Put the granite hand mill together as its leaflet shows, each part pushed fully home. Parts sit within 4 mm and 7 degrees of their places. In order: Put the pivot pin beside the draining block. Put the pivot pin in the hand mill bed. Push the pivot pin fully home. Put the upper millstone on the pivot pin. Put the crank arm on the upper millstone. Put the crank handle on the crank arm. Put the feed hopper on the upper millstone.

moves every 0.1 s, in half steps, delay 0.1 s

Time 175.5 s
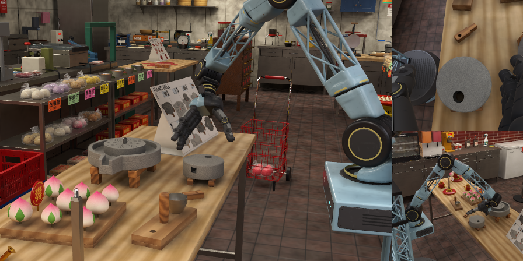C513 R508597651496571430404517522152t500410677i530593677m500589679r470593677e569476630

hold
R500506500t500499500
R499520503503502501500
R497536503
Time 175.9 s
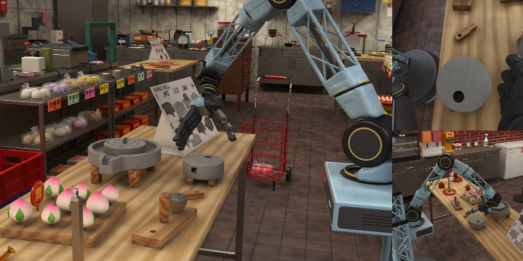C513 R508598651496571430404517522152t500407676i530590678m500590678r470591678e568477630

R499546503503502501500
R498552501
R500554500e469522509
R500552500e468524507
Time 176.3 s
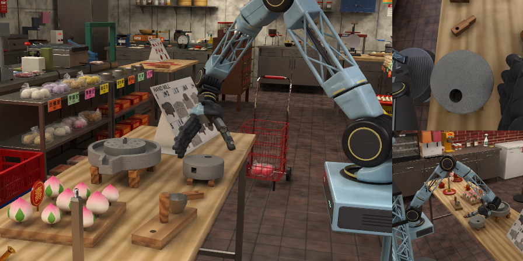C513 R508608652495572431404516523152t500407676i530590678m500590678r470591678e564481633

R500552500e474524511
R501546502e482520514
R501536502
R499524498
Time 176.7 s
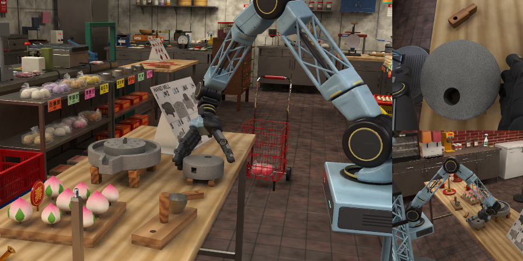C513 R508617652495572431404516523152t500407676i530590678m500590678r470591678e560484635

hold
R500504500
R500502500500500500500
hold
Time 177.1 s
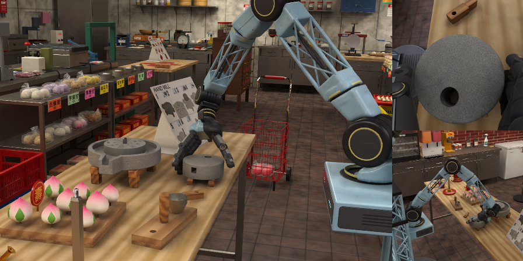C513 R508620652495572431404515524152t500407676i530590678m500590678r470590678e559486636

Rt500503500i500497500m500497500r500497500
R499500498499502498500t500505500i500495500m500495500r500495500
Rm500495500
Rt500504500i500496500m500495500r500494501
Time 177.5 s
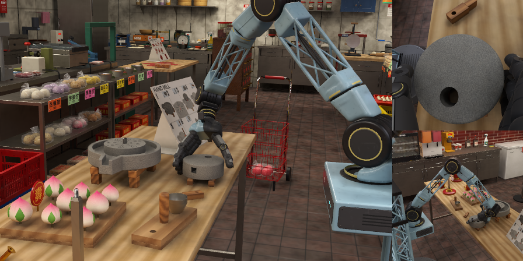C513 R508620652494572431404515524152t500410676i530587678m500587678r470589678e559486636

Rt500503500i500496500m500495500r500494501
Rt500503500i500496500m500496500
Rt500503500i500496500m500496500r500495500
Rt500503500i500496500m500501500r500496500
Ri500496500m500501500r500496500
Rt500498499i500496499r500495500
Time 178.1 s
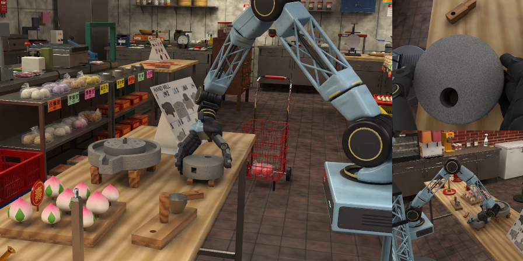C513 R507620652494572431404516524141t500417677i530578679m500581678r470580678e559486636

Ri500497499r500495500
Ri500496500r500501500
Ri500495500r500501500
R502498499498500501500i500495500
Rt500505501i500499501m500499501r500498501
Rt500516503i500494501m500493502r500492502
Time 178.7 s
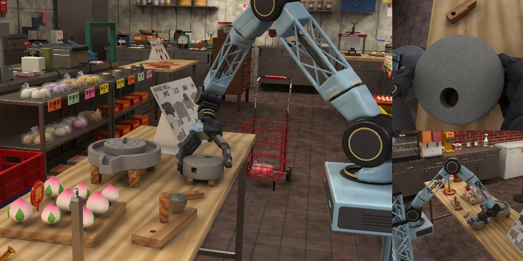C513 R508620652494572431404516524143t500415676i530572678m500581678r470580678e559486636

R500500500t500526504i500488502m500487503r500486503
Rt500529504i500484502m500484503r500483503
Ri500484502r500483503
Rt500528503i500484501m500484502r500482502
hold
R500500500
hold
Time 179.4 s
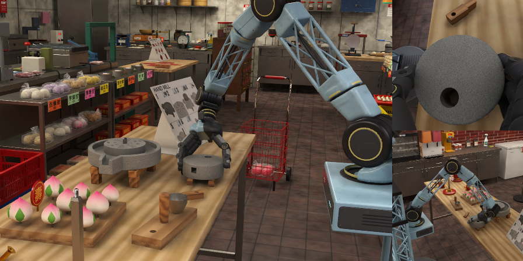C513 R508620652494572431404515524135t500421676i530571678m500579678r470577678e559486636

hold
R500482500
R500460500
R498428501500492500500
R499406503500482500500
R496398506500472500500
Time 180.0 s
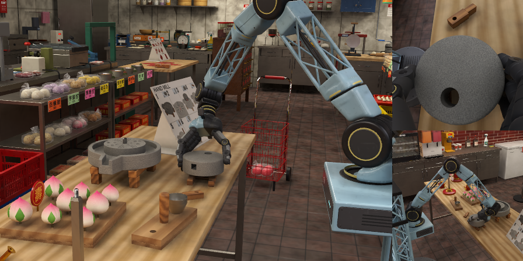C513 R508612652496572431403516521135t500421676i530571678m500580678r470578678e563482633

R496410506500464500500
R495426504500460500500
R496444502500458500500
R496452500497458499500
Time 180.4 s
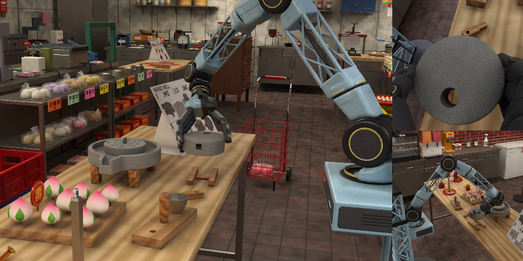C513 R507598652511572432401516500135t500421676i530571678m500580678r470578678e563480630

R494456500497460499500
R492462501499460498500
R489466500500460500500e475510487
R488468498500460500500
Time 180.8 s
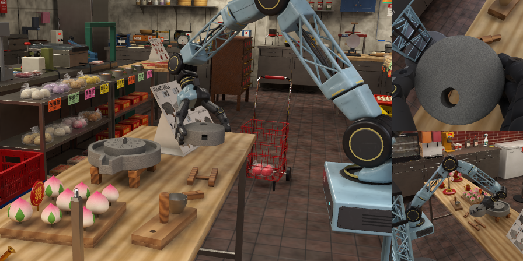C513 R507591652531572438405516472135t500421676i530571678m500580678r470578678e560481629

R485470500500460500500
R482472499500460500500
R480474500500460500500
R480476498500458500500
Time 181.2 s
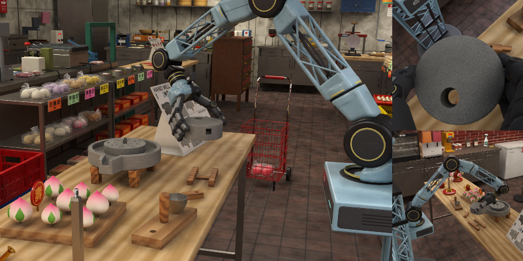C513 R504586652549572451419516443135t500421676i530571678m500580678r470578678e554484626

R478478499499458498500
R475480497499460498500
R472482496500460500500
R474482496500460500500
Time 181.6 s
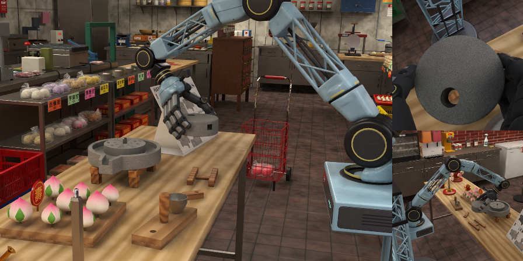C513 R500583652561571467439516422135t500421676i530571678m500580678r470578678e549487623

R472482496500460500500
R472484496500460500500t500528503m500485503r500483503
R471486497500460500500
R472488495500460500500
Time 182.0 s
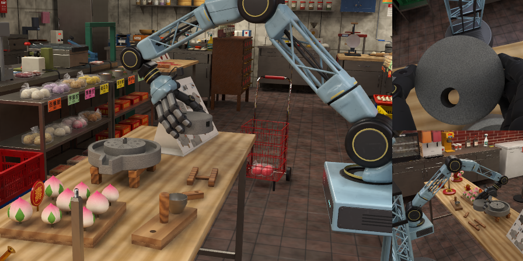C513 R494582652568572485464515408135t500421676i530572678m500580678r470578678e546488619

R470490495500460500500
R471490497500460500500
R468490496500460500500
R468490496500460500500
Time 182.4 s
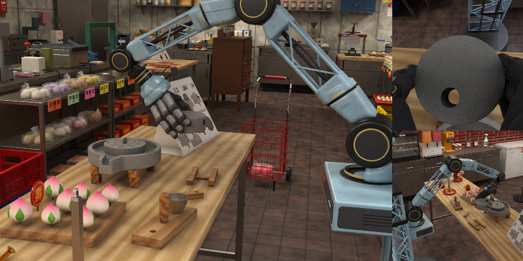C513 R489581651570571505491515402135t500421676i530572678m500580678r470578678e543489615

R467490494501458502500
R469490494501458502500
R468490496501460502500
R466490497500460500500
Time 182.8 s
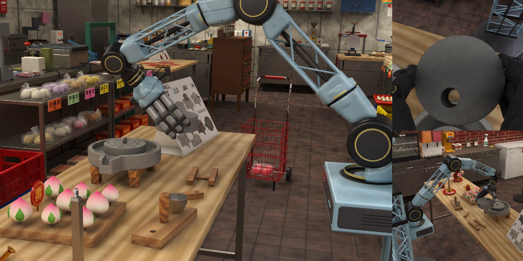C513 R482582651565572525520515403135t500421676i530572678m500580678r470578678e542488611

R465490495500460500500
R467490494500460500500
R467490494500460500500
R465490495501458502500
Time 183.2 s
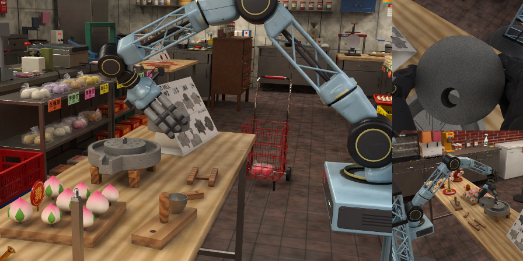C513 R475582651556572542547515413135t500421676i530572678m500580678r470578678e543487607

R465490495501458502500
R465488495501460502500
R465490495500460500500
R464490496498460501500
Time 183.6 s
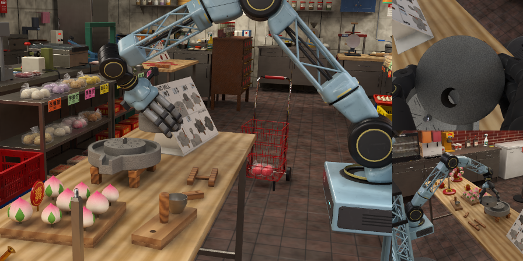C513 R467582651541572556570515430135t500421676i530572678m500580678r470578678e545484605

R464490496498460501500
R464488496501460502500
R464490496501460502500
R462492497500458500500
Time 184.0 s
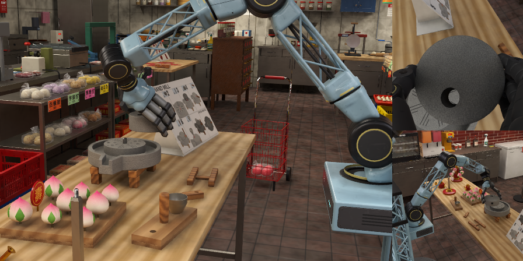C513 R460582651526572565585515449135t500421676i530572678m500580678r470578678e547482603

R461492499498458501500
R460498497498460501500
R459500496499460503500
R459506496501462502500
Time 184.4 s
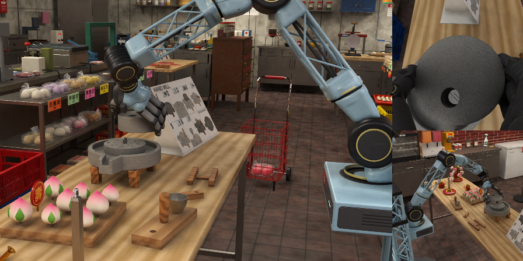C513 R451583651504572569597514479135t500421676i530572678m500580678r470579678e551479603

R460506497501466502500
R465508500500476500500
R473504498498486501500
R486500497499494503500
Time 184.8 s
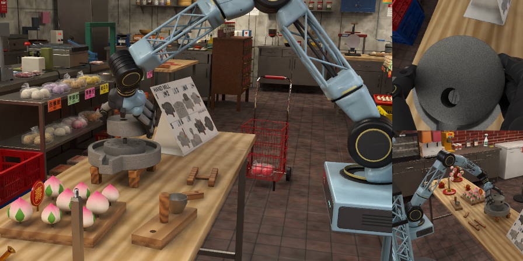C513 R442587651490572569599514500135t500421676i530572678m500580678r470578678e551480605

hold
hold
hold
hold
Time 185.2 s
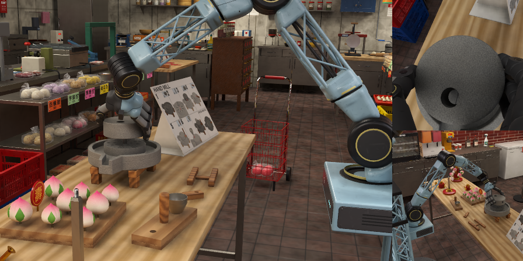C513 R441587651488572568599515501135t500421676i530572678m500580678r470579678e550480605

hold
R503486497
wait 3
R503490497
R503494497502500499500
R502498495
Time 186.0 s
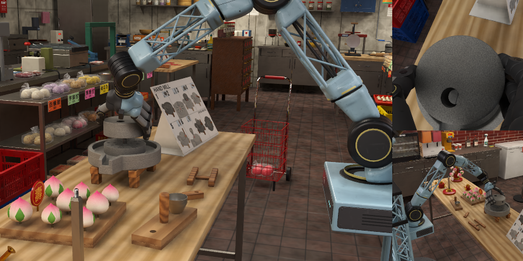C513 R441587651488572568599515501135t500421676i530572678m500580678r470579678e551480605

R502502495503500501500
R502502495
R503502497
R501502497
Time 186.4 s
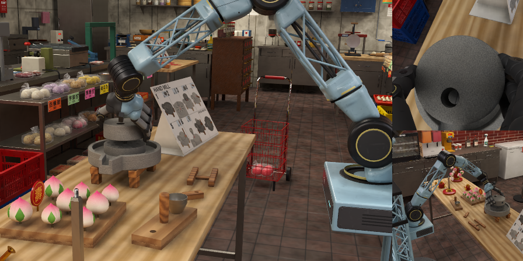C513 R441589650488571569599516502135t500421676i530572678m500580678r470579678e549481604

R502502499
R503500497
R503500497
R503500497
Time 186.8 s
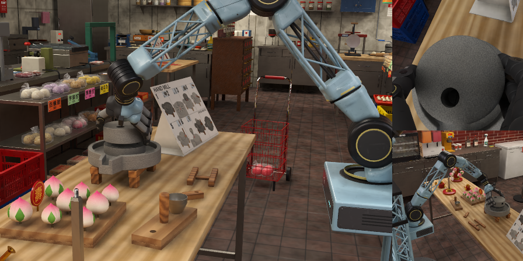C513 R441592650488571569599516502135t500421676i530572678m500580678r470579678e548482604

R501502497
R501504497
R501506497
R499508498
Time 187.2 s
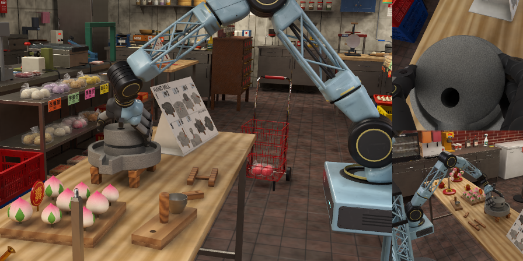C513 R441593650489571569599514501135t500421677i530572678m500580678r470579678e547482604

R500508500
hold
R499500498
R499500498
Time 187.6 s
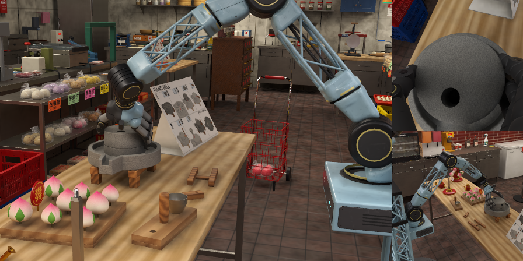C513 R441595650488572569599516501135t500422677i530572678m500580678r470580677e547483604

hold
R498508501t500522503i500487502m500487503r500485503
R498510501t500508502i500495501m500495501r500494501
Rt500499500i500501500m500501500r500500501
R500512500r500500501
Rt500499500r500500501
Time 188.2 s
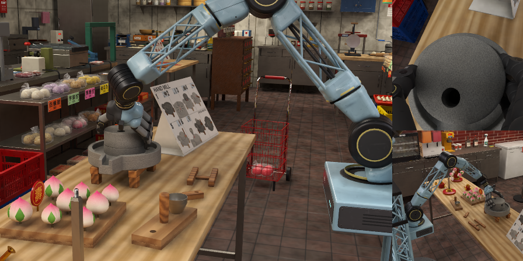C513 R441595650488571569599516501138t500421676i530575678m500582678r470582677e547483604

Rt500499500i500500501m500500501
R502506499t500498500i500502500m500502500r500501500
Rt500494500i500507500m500504500r500504500
R500500500t500493501i500513500m500507500r500507501
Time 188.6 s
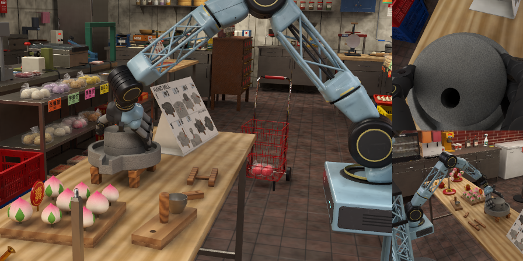C513 R441596650488571569599516502143t500418676i530576678m500584678r470584677e546483604

R500488500t500490499r500505501
R502474499t500495500r500501501
R502456499t500498500m500499500
R502442499
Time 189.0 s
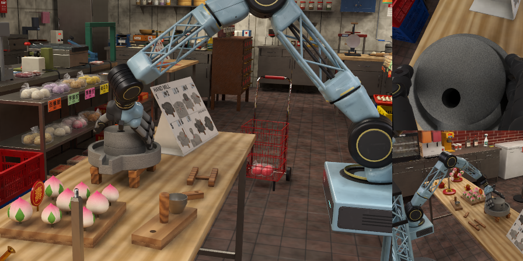C513 R441593650487571569599516502152t500408676i530589678m500591678r470590678e548482604

R500436500t500501500m500498500r500499500
R500442500
R500456500
R500468500
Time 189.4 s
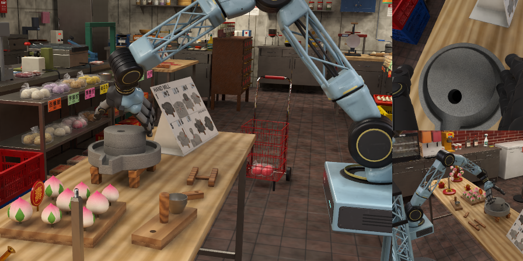C513 R441581650487571569599516502152t500410676i530589678m500588678r470589678e553478603

R500484500
hold
hold
hold
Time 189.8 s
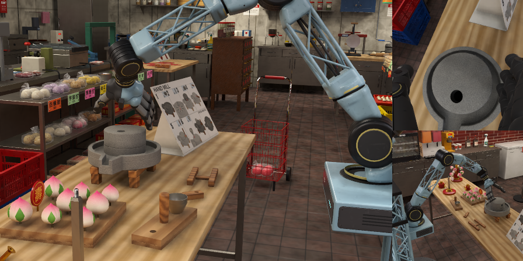C513 R441578650487571569599516502152t500410676i530589678m500588678r470589678e554478603

hold
hold
hold
R498502501
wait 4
Ri500505498m500501500r500505498
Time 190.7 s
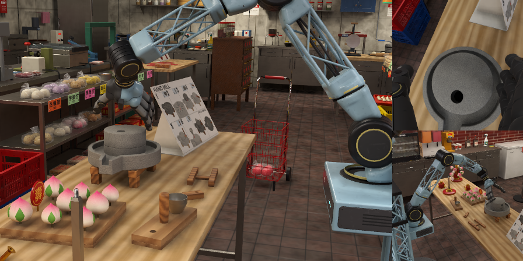C513 R441578650487571569599516502152t500410676i530589678m500588678r470589678e553478603

Rt500499500i500515493r500516493
Rt500498500i500524488m500502500r500523488
Ri500529482r500529482
Rr500520487
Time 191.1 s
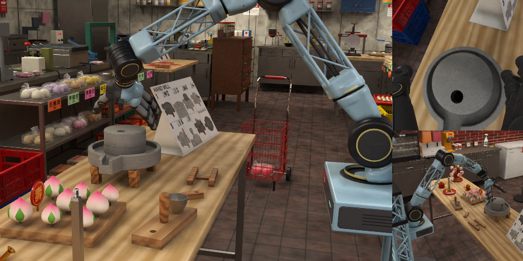C513 R441578650487571569599516502152t500408676i530613666m500590678r470612667e553478603

Ri500512491r500512491
Rr500504496
hold
R502498499t500501500m500498500
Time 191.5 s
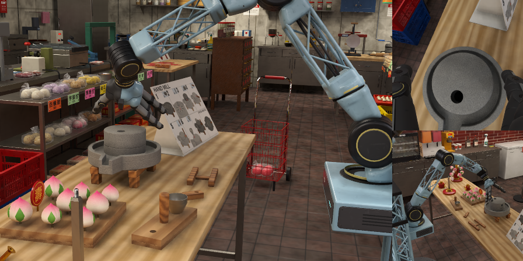C513 R441578650487571569599516502152t500408676i530625657m500590678r470621660e553478603

R510494493499504498500t500505500m500495500
R522488484497512499500t500508500m500492500
R539488468495524498500t500510500m500491500
R555494455493534494500t500510500m500490500
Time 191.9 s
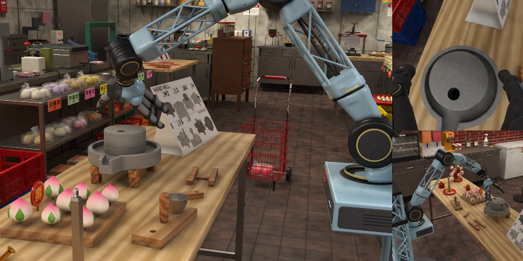C513 R445577647494572569599515493142t500416676i530625657m500581678r470620662e554477602

R568502445491542493500t500509500m500490500
R576510438489546494500t500507499m500490499
R582514437487548495500t500506499m500490499
R582520437487550495500t500506499m500489500
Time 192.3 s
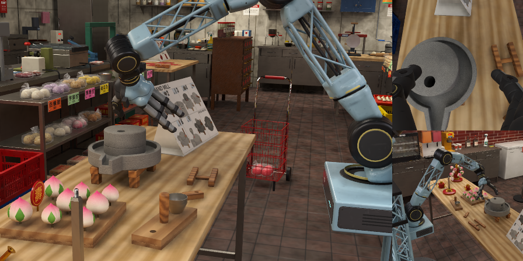C513 R461579635516577562593510463119t500425676i530625657m500568678r470619662e555476599

R582526437488550497500t500507500m500489500
R581532440488550497500t500508500m500489500
R581538440487548499500t500509500m500489500
R578544443487548499500t500509500m500489500
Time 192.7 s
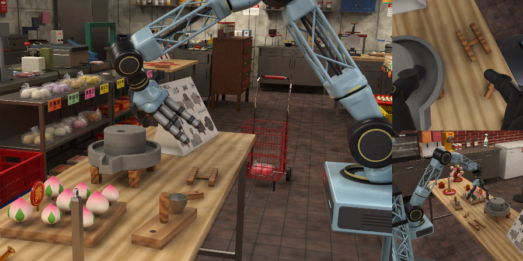C513 R477585622535582546575505434098t500434676i530625657m500555678r470619662e556475598

R577550446487546501500t500509500m500489500
R573556447487544501500t500509500m500488500
R567568454487538501500t500509500m500488500
R559576460488534503500t500509500m500488500
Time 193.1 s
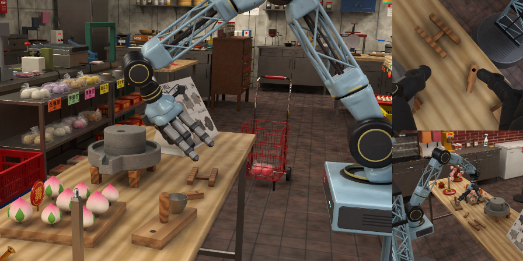C513 R491594612544585530555501417077t500442676i530625657m500543678r470619662e558474598

R544578471492526501500t500509500m500495500
R530570479494518502500t500510500m500495500
R515556489t500511500
R507538495t500512500
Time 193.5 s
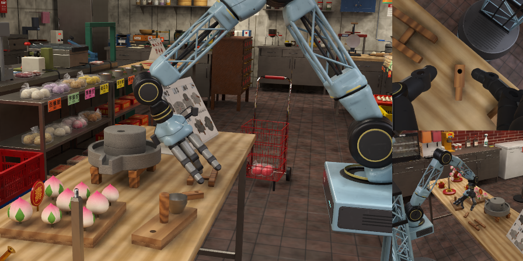C513 R499611607547586518541497409056t500454676i530625657m500533678r470619662e555476600

R502520499t500502500m500497500
Rt500508498i500497502m500486496r500503497
Rt500503500i500500499m500501500r500505495
Rt500505500i500501499m500504501
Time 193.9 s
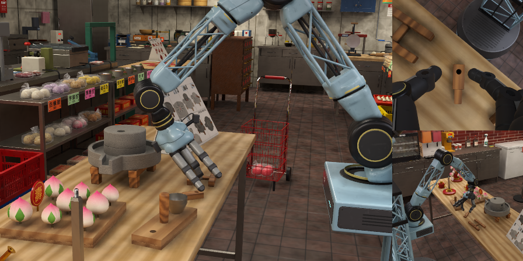C513 R499613606547586518541497409040t500462675i530622658m500525676r470619662e554477600

R500502500
R498510496500502500500
R496522491
R495538489498500501500t500501500
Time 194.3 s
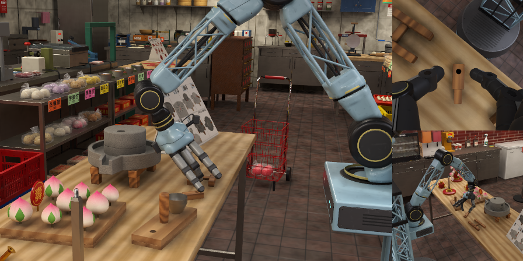C513 R499615606547586518540497408044t500465676i530625657m500532678r470619662e553478600

R495546489
R498546494
R498540496
R502532499
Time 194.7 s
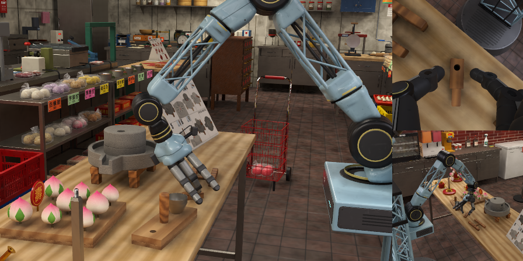C513 R498623604547587517540496409044t500465676i530625657m500532678r470619662e548481601

R500522500
R500512500
hold
hold
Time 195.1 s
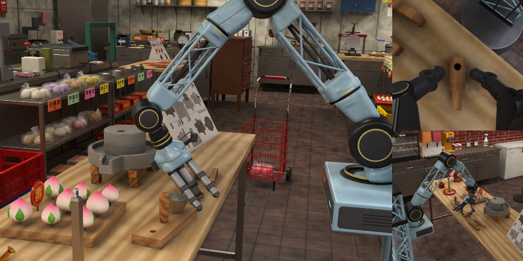C513 R498627604547587517540497409043t500465676i530625657m500532678r470619662e546483601

R503502501499502498500t500503500m500497500
Rt500506500m500494500
Rt500509500m500490500
Rt500512500m500489500
Rt500512500m500489500
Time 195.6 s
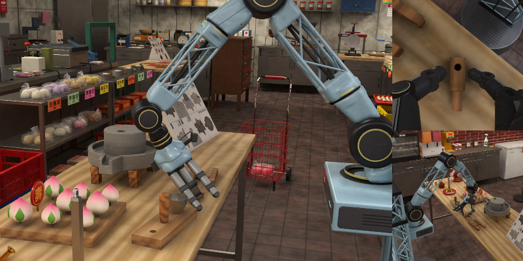C513 R499627604547586517539497408031t500471676i530625657m500525678r470619662e545483601

Rt500510500m500495500
Rt500504498i500499501m500492497r500505495
Rt500513494i500493506m500477489r500502498
Rt500521490m500464481r500498501
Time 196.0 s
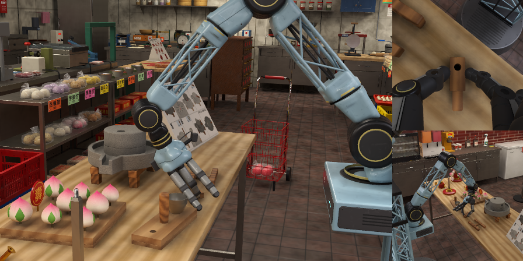C513 R498627604547586517539497408023t500475676i530624657m500522679r470619662e546483601

R502502499t500524489i500492506m500463481r500495504
R502498499t500525489i500492506r500495504
R500484500497498499500i500492506r500497502
R498466505t500522491i500492505m500466484r500497502
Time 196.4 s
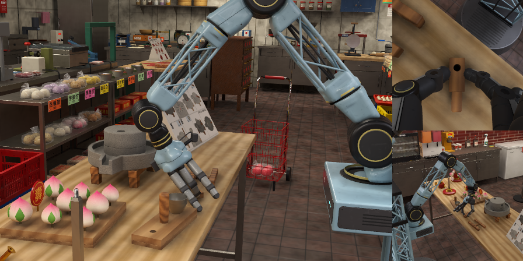C513 R499627604547586517540496408021t500476675i530614665m500520677r470611668e546483601

R489446520500494500500t500517494i500492505m500474489r500497502
R478434535500488500500t500511496i500492505m500482493r500495503
R468426553500482500500t500512496i500492505m500480493r500496502
R462426564499480498500t500515495i500492505m500476491
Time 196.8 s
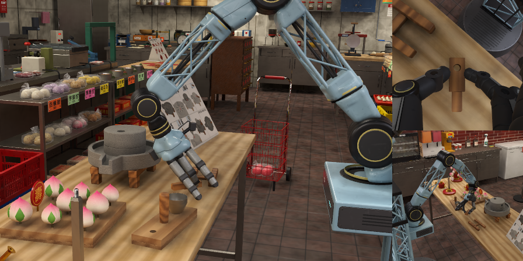C513 R496616609546587519545496411022t500475675i530604672m500521678r470606671e551479602

R456426571500478500500t500518493i500494503m500473488r500497501
R455430573502478499500t500520492m500469485r500496502
R454434576502476499500t500522491m500466483r500495503
R454438576501474497500t500525490i500498500m500463481r500495502
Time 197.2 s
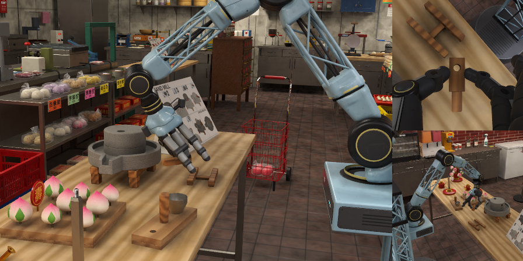C513 R487601624543587526558495419021t500475675i530597676m500520678r470602673e554478605

R453440579502474499500i500498501
R451440579502474499500i500498501r500498501
R450444582502474499500t500524490r500497501
R450448582500474500500
